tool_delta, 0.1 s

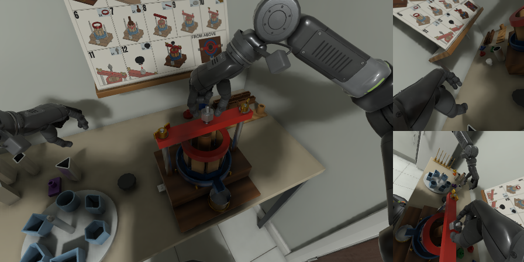R 30 298 331, 1 100 0, -100 1 -4, 20, tips 15 22 124, 15 72 126, 7 43 73, -10 40 62, -21 39 57. L -332 398 345, 10 97 24, -36 26 -90, 44, tips 15 -17 125, 23 -77 126, 6 -76 125, -10 -41 66, -21 -39 60. Base. Head -13 43. Camera 579, 1 74 67, 100 -2 0

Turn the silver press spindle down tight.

R500500501500500443499t500501500i500498500m500500502r500500504l501501502 L500500500500500500499t500500500i500500500m500500500r500500500l500500500 B500500500
